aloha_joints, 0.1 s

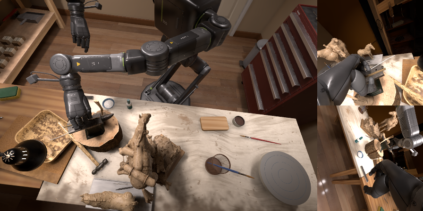R joints 88 61 -78 110 95 -58 -36, 482 -201 210, 31 -7 -95, 22 98 0, 21, tips 15 22 124, 15 73 125, 7 43 74, -10 40 66, -22 39 60. L joints 97 1 -100 38 52 -96 113, 691 169 211, 23 15 -96, -23 -95 -20, 11, tips 17 -27 107, 18 -61 108, 7 -44 74, -10 -40 66, -22 -39 60. Torso joints 288. Camera 613 511 785, -34 -33 -88, -77 63 6
[1.688, 0.019, -1.751, 0.661, 0.906, -1.683, 1.980, 0.11, 0.017, -0.027, 0.107, 0.018, -0.061, 0.108, 0.007, -0.044, 0.074, -0.010, -0.040, 0.066, -0.022, -0.039, 0.060, 1.533, 1.072, -1.359, 1.924, 1.653, -1.006, -0.627, 0.22, 0.015, 0.022, 0.124, 0.015, 0.073, 0.125, 0.007, 0.043, 0.074, -0.010, 0.040, 0.066, -0.022, 0.039, 0.060, 0.288]

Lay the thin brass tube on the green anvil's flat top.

[1.712, 0.021, -1.740, 0.667, 0.908, -1.703, 1.965, 0.10, 0.017, -0.029, 0.107, 0.018, -0.061, 0.108, 0.007, -0.044, 0.074, -0.010, -0.040, 0.065, -0.021, -0.039, 0.059, 1.534, 1.073, -1.359, 1.926, 1.653, -1.006, -0.626, 0.22, 0.015, 0.022, 0.124, 0.015, 0.072, 0.125, 0.006, 0.043, 0.074, -0.010, 0.040, 0.066, -0.022, 0.039, 0.060, 0.288]
